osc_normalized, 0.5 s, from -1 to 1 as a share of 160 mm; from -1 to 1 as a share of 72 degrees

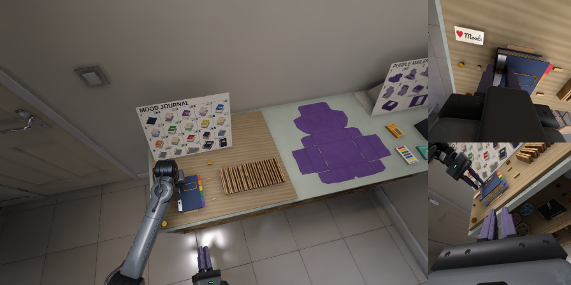R 173 45 870, 94 20 -26, 5 -87 -48, 13. L 435 172 874, 0 1 -100, 21 -98 0, 28. Base. Head 0 62. Camera 224 0 1688, 47 0 -88, 0 -100 0

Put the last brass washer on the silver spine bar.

[0.000, 0.000, 0.000, 0.000, 0.000, 0.000, 0.73, -0.215, 0.426, 0.099, 0.000, 0.000, 0.000, 0.41, 0.000, 0.000, 0.000, 0.000, 0.000]
